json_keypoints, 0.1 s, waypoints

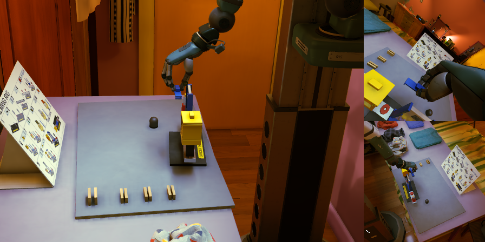R 82 -483 253, 5 -5 -100, -6 -100 5, 9, tips 15 34 125, 23 57 126, 6 59 125. Base. Camera 1515 -644 885, -88 11 -46, 11 99 4
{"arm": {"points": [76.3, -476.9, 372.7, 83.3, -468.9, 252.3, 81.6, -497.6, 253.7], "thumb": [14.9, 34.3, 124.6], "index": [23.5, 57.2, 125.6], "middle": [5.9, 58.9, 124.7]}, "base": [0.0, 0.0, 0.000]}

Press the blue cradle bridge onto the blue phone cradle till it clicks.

{"arm": {"points": [53.2, -449.8, 393.7, 59.9, -445.5, 273.5, 58.5, -465.4, 274.4], "thumb": [17.3, 46.5, 121.1], "index": [22.1, 49.5, 122.8], "middle": [5.7, 54.5, 122.9]}, "base": [-0.2, 0.0, 0.000]}
